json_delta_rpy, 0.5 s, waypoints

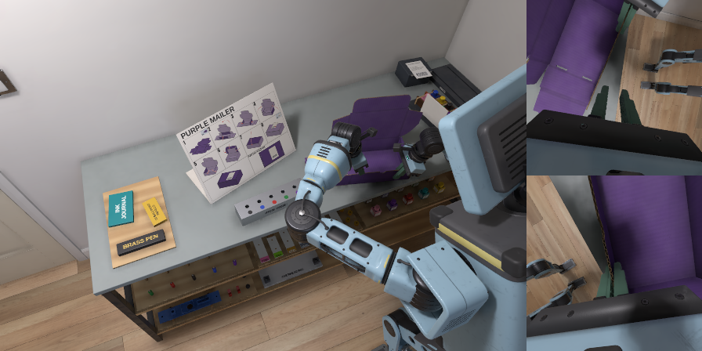R 522 -45 39, 14 30 -94, 96 -29 5, 3. L 534 130 154, -6 -37 -93, -100 9 3, 21. Base. Camera -79 693 1184, 56 -19 -81, -37 -93 -4

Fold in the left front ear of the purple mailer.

{"right": {"position": {"x": -10.3, "y": -86.9, "z": 0.1}, "rotation": {"roll": -0.4, "pitch": -0.2, "yaw": 18.7}, "grip": 0.00}, "left": {"position": {"x": -88.4, "y": -6.0, "z": 26.1}, "rotation": {"roll": -11.1, "pitch": 13.9, "yaw": 35.0}, "grip": 0.08}, "base": {"forward": 0.0, "left": 0.2, "turn_left": 0.0}}
